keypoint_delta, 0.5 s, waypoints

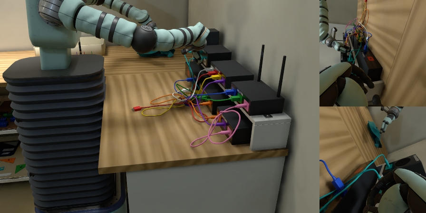R 172 410 1323, 27 95 14, -15 -10 98, 0, tips 15 33 91, 16 42 92, 5 36 58. L 17 413 1683, 60 79 14, -23 0 97, 8, tips 14 -25 90, 15 -54 92, 6 -37 62. Base. Camera 531, -1 43 90, 100 2 0

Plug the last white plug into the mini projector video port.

R504501501t500501499i500497498m500500500 L500500500502500496500501505t500500500i500500500m500500499
